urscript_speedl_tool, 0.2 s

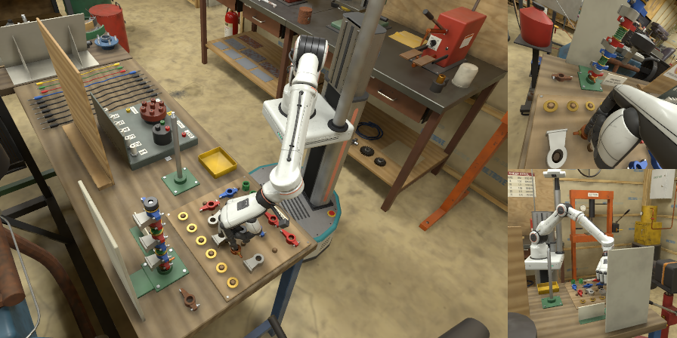R 15 950 604, 0 99 -11, -100 0 -5, 0, tips 29 62 114, 24 70 178, 8 62 106, -14 57 94, -31 55 85. Base. Camera 983, 5 71 71, 100 -8 0

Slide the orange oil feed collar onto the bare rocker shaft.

speedl(in_tool([0.000, 0.000, 0.000, 0.00, 0.00, 0.00]), a=5)
rq_move(255)
set_thumb([0.000, 0.000, 0.000])
set_index([0.001, -0.004, -0.006])
set_middle([0.000, 0.000, 0.000])
set_ring([0.000, 0.000, 0.000])
set_little([0.000, 0.000, 0.000])
set_base([0.000, -0.002, 0.00])
